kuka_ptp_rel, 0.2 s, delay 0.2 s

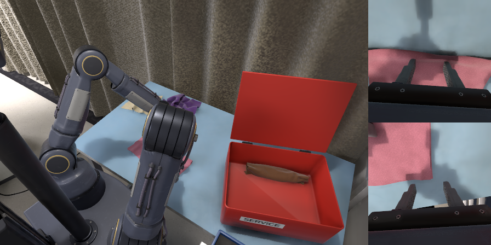R joints -37 29 -8 126 -23 38 48, 319 -67 57, 0 0 -100, 2 -100 0, 55. L joints -24 43 -4 106 -25 41 42, 428 66 20, 0 1 -100, 1 -100 -1, 56. Torso joints 515. Base. Camera -23 -434 868, 53 45 -72, 65 -76 0

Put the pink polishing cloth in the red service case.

L: PTP_REL {A1 0.11, A2 0.03, A3 -0.06, A4 0.03, A5 -0.02, A6 -0.11, A7 -0.11}
